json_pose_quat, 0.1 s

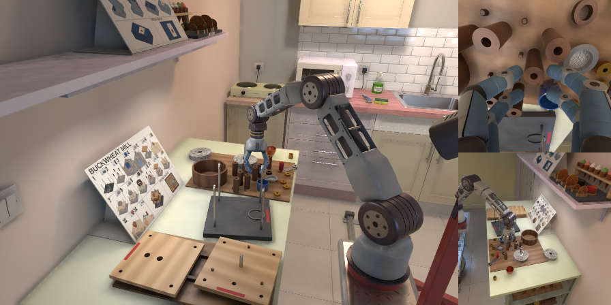R 742 -424 72, -3 14 -99, -98 -21 0, 30, tips 18 -23 147, 18 24 146, -18 24 146, -18 -23 147. Base. Camera 550 812 746, 22 -88 -43, -97 -25 1
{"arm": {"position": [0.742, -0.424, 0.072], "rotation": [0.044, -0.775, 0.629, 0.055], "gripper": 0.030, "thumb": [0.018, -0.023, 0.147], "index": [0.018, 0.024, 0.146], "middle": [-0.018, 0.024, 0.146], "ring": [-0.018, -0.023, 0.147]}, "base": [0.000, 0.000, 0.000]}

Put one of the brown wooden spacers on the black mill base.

{"arm": {"position": [0.743, -0.424, 0.072], "gripper": 0.015, "thumb": [0.018, -0.018, 0.147], "index": [0.018, 0.013, 0.147], "middle": [-0.018, 0.013, 0.147], "ring": [-0.018, -0.013, 0.147]}}
